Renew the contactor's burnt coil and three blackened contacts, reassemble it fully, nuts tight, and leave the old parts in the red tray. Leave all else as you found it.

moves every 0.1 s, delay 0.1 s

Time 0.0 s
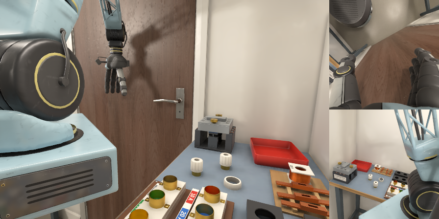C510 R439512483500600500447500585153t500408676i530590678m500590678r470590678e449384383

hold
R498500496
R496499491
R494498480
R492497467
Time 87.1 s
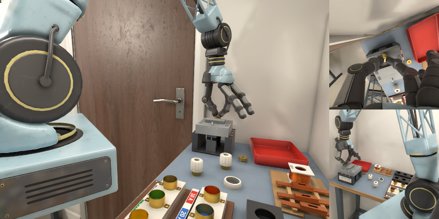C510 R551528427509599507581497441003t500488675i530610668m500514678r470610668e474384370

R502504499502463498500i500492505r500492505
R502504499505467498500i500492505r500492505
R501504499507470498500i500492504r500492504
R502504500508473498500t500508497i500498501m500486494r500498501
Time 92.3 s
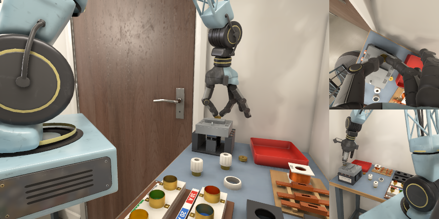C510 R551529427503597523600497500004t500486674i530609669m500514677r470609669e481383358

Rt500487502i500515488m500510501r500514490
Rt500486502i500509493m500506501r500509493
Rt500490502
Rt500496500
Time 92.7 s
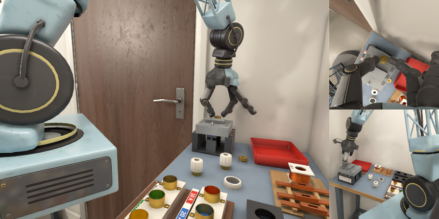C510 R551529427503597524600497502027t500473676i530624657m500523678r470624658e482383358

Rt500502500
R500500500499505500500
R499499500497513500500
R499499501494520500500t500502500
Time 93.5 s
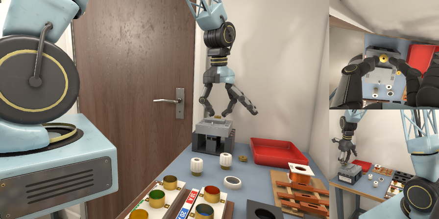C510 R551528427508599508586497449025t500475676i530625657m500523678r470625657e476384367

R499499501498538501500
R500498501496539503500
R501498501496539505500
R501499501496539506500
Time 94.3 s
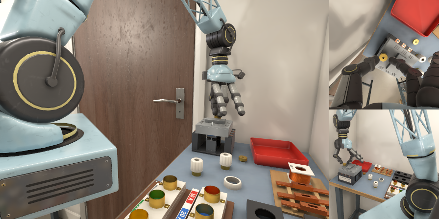C510 R551528427500600497486497401022t500476676i530625657m500522678r470625657e473388381

R500502500499540500500t500505500m500495500
R500502500499540500500t500505500m500495500
R500502500500536500500t500505500m500495500
R500502500500529500500t500505500m500495500
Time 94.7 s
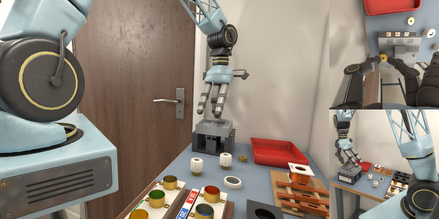C510 R551528428498600497440497420013t500481676i530625657m500517678r470625657e471389385

R500503499500515500500t500505500m500495500
R500503499500496500500t500505500m500501500
R500502498500480500500t500506500
R500503498499468500500t500507499m500500499
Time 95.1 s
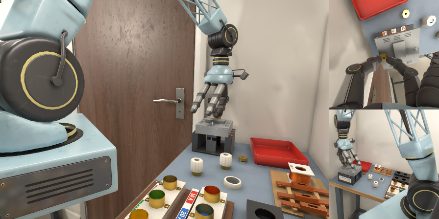C510 R551528428499600497443497418010t500483677i530625657m500516678r470625657e471389385

R499503498499461500500t500507499
R499503498499458501500t500505499
R499503498499458501500t500506497i500498502m500494498r500498502
R499503498500458501500t500511495i500494505m500487495r500493506
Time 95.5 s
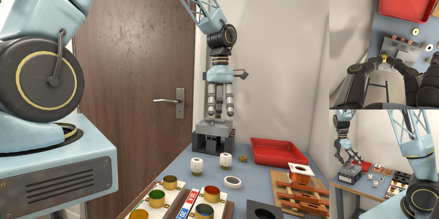C510 R551528428501600497500497400006t500486676i530624658m500515677r470624658e473388381

R498503497500458499500t500514494i500493506m500483493
R499503498501458496500i500493506r500493506
R499503498502458494500t500510496i500492506r500492506
R499503498503458494500i500492506r500492506
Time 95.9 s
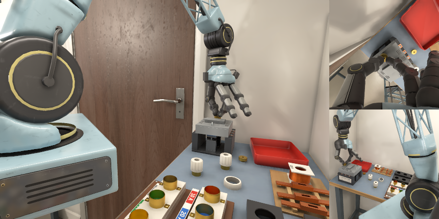C510 R551528427508600502556497418003t500488675i530615665m500514677r470614666e474385375

R500503498503459496500i500492506r500492506
R501503499502459498500i500492505r500492505
R501503499502461498500
R501503499504466498500i500497502r500498501
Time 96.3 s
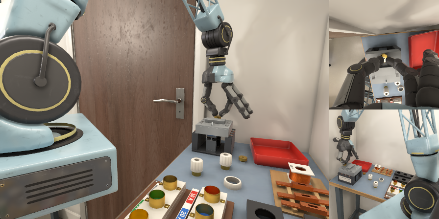C510 R551528427508599510592497461003t500488675i530605671m500514677r470605672e476384367

R501503499507469498500i500496502r500496502
R501503499508472498500t500509496i500497501m500485494r500498501
R501503499507475498500t500501499i500506496m500494497r500506496
R501503500505481499500t500491501i500518487m500504500r500515490
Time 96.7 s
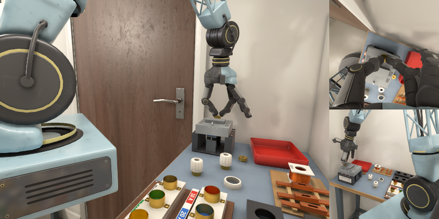C510 R551528427504597522600496497003t500488675i530607670m500514677r470607670e480383359

R501503501503490500500t500487501i500520486m500508501r500519486
Rt500486501m500510501r500513490
Rt500485502i500507494m500506501r500508493
Rt500488502
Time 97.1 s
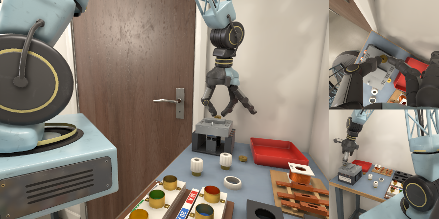C510 R551529427503597524600497502025t500475675i530624658m500523678r470623658e482383358

Rt500496501
Rt500501500
R500500500499504500500t500503500
R499499500496512500500t500503500
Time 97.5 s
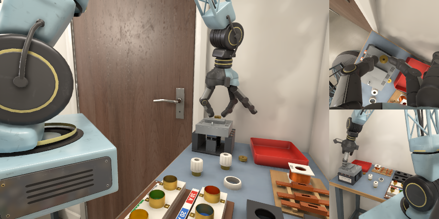C510 R551529427504597523600497497026t500474676i530625657m500523678r470625657e482383358

R499499501494519500500
R499498502493524501500
R500499501492527502500
R500498501493529502500
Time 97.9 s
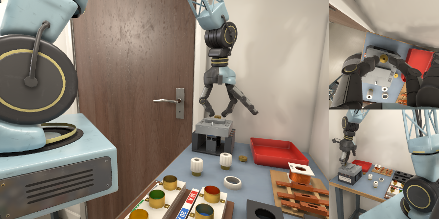C510 R551529427507599512594497467025t500475676i530625657m500523678r470625657e477383365

R499498501496534501500
R499498501498538501500
R500498501497539503500
R501499501496539505500e500506517
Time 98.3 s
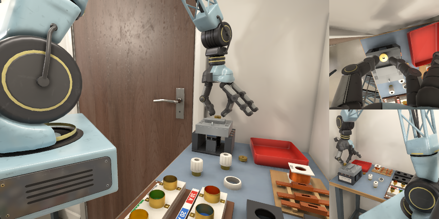C510 R551528427507600502558497419025t500475676i530625657m500523678r470625657e473384372

R501499501496540506500
R501499500497540505500
R500500501499540503500
R499502500500541501500t500503500m500497500
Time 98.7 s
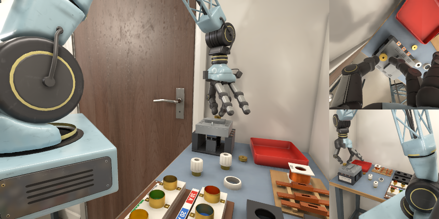C510 R551528427500600497502497400024t500475676i530625657m500523678r470625657e474387379

R500502499500541500500t500505500m500495500
R500502500500540500500t500505500m500495500
R500502500500540500500t500505500m500495500
R500502500500538500500t500505500m500495500
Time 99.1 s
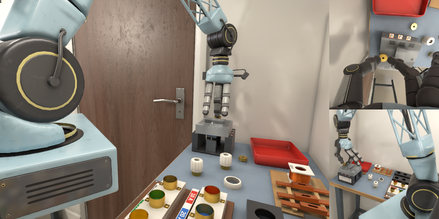C510 R551528427499600497451497413015t500480676i530625657m500518678r470625657e471389384

R500502500500531500500t500505500m500495500
R500502500499519500500t500505500m500495500
R500502499499500500500t500506500m500500499
R500503499500483501500m500500499
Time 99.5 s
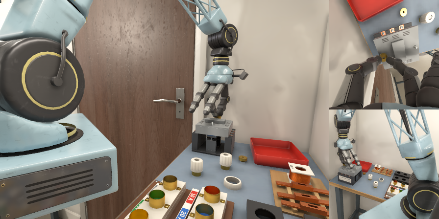C510 R551528428498600497429497430010t500482677i530625657m500516679r470625657e470389386

R500503498500469501500t500507499
R499503498500461500500t500507499
R498503498500458500500t500505499
R499503498499457500500t500507497i500498502m500492497r500498502
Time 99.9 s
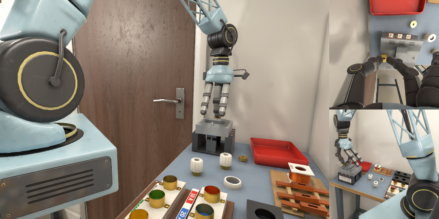C510 R551528428500600497480498402007t500486677i530625657m500516678r470625657e472388382

R499503498499457501500t500510496i500493506m500486495r500493506
R499503498499458500500t500512495m500483493
R499503498500458497500i500492506r500492506
R498503498502458494500t500511495i500492506r500492506
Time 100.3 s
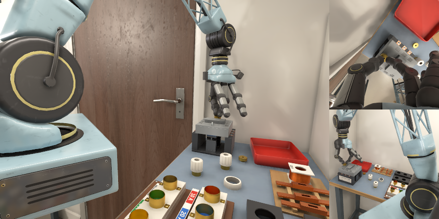C510 R551528428503600498532497405003t500488676i530618663m500514678r470618663e474387377

R499503498503457494500i500492506r500492506
R499503498503458495500i500492505r500492505
R500503498502459497500i500492505r500492505
R501503499502460499500i500492505r500492505
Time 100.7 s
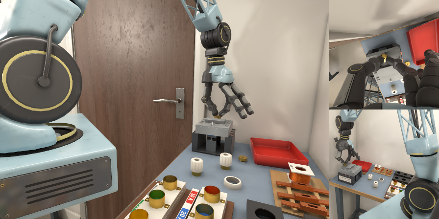C510 R551528427509599508584496446003t500488675i530607670m500514678r470607670e474384369

R501503499503464499500i500492505r500492505
R501503499506468498500i500492505r500492504
R501503499508471498500t500510496i500495502m500484493r500496502
R501503499508474499500t500503498i500506496m500491496r500506496
